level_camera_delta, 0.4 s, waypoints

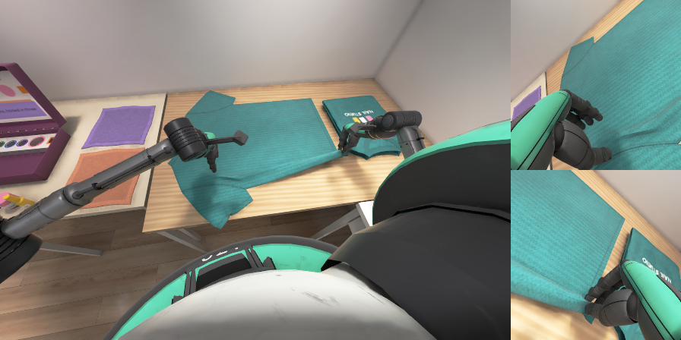R 340 501 404, 1 99 -13, -15 12 98, 0, tips 16 38 126, 23 52 126, 4 52 126, -12 47 122, -28 49 109. L -123 441 302, 1 100 -6, 14 -6 -99, 44, tips 15 -17 126, 22 -75 129, 3 -78 128, -14 -76 124, -30 -78 112. Base. Head -20 56. Camera 573, 1 85 52, 100 -2 0

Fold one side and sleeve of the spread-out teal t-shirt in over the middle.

Rt503537481i496481491m501490495r500500500l500500500 L506518469504500500528t501514499i499485496m501487498r501485498l503487496
